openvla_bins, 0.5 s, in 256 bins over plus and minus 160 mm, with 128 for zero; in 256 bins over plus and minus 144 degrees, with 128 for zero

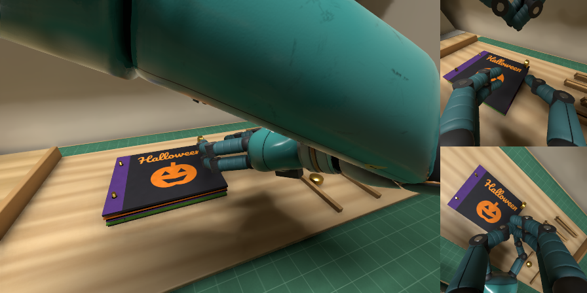R -35 -86 292, -17 66 73, 47 -60 65, 0, tips 0 -3 143, 12 2 145, -12 3 145. L 0 -3 307, -66 0 75, 70 -34 62, 38, tips 0 28 146, 12 -27 147, -12 -27 147. Base. Head -19 30. Camera 245, 0 -87 -50

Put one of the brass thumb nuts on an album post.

125 137 154 121 139 134 76 128 93 138 128 159 135 128 160 135 128 128 128 128 128 128 77 128 128 128 128 128 128 128 128 128 128 128 128 128 128
